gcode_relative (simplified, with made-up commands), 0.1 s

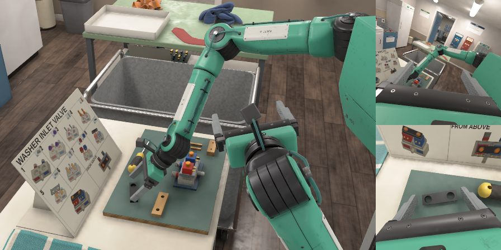R 697 -310 51, 65 -5 -76, -8 -100 -1, 100. L 518 124 595, -14 -99 -7, -97 12 21, 110. Base. Camera 786 742 1028, -20 -80 -57, -98 22 4

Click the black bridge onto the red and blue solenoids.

T1 G91 G1 X0.0 Y-1.0 Z-5.4
